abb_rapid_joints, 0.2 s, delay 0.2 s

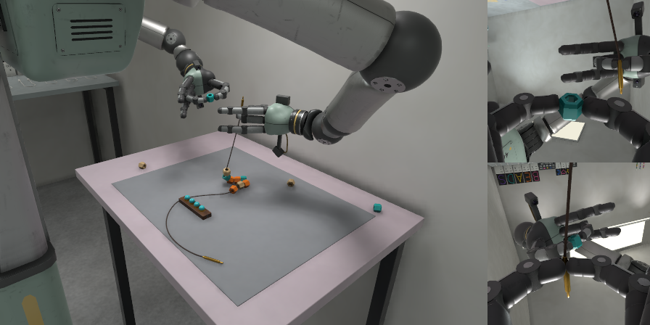R joints 64 42 -106 87 -1 61 -39, 438 -4 214, -33 95 -1, -95 -33 1, 0, tips 0 -12 129, 23 83 143, 0 5 131, -23 85 142. L joints 64 57 -92 104 -32 49 -63, 398 70 234, -32 -91 -25, 92 -36 15, 17, tips 0 20 128, 23 -78 145, 0 -15 130, -23 -78 145. Torso joints 890. Base. Camera -137 -668 487, 60 67 -43, 75 -66 2
T_ROB_R: MoveAbsJ [63.5,42.2,-105.6,87.1,-1.0,61.1,-39.1], vmax, fine, tool0;
T_ROB_R: g_MoveTo 0.0;
T_ROB_R: Set_thumb [0.0,-11.9,129.2];
T_ROB_R: Set_index [23.0,82.8,143.3];
T_ROB_R: Set_middle [0.0,5.4,130.5];
T_ROB_R: Set_ring [-23.0,85.3,142.4];
T_ROB_L: MoveAbsJ [63.8,57.4,-92.5,104.0,-32.0,48.9,-63.0], vmax, fine, tool0;
T_ROB_L: g_MoveTo 17.0;
T_ROB_L: Set_thumb [0.0,19.9,128.2];
T_ROB_L: Set_index [23.0,-77.8,145.2];
T_ROB_L: Set_middle [0.0,-14.8,130.0];
T_ROB_L: Set_ring [-23.0,-77.5,145.2];
Set_torso [890.5];
Set_base [0.0,0.0,0.0];

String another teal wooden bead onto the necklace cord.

T_ROB_R: MoveAbsJ [63.6,42.2,-105.7,87.2,-1.0,61.0,-39.1], vmax, fine, tool0;
T_ROB_R: g_MoveTo 0.2;
T_ROB_R: Set_thumb [0.0,-6.6,125.9];
T_ROB_R: Set_index [23.0,82.4,143.5];
T_ROB_R: Set_middle [0.0,-2.1,125.7];
T_ROB_R: Set_ring [-23.0,88.9,139.9];
T_ROB_L: MoveAbsJ [56.6,46.7,-83.0,94.9,-25.3,56.2,-47.6], vmax, fine, tool0;
T_ROB_L: g_MoveTo 2.1;
T_ROB_L: Set_thumb [0.0,15.3,126.5];
T_ROB_L: Set_index [23.0,-77.7,145.3];
T_ROB_L: Set_middle [0.0,-7.4,126.6];
T_ROB_L: Set_ring [-23.0,-78.3,144.7];
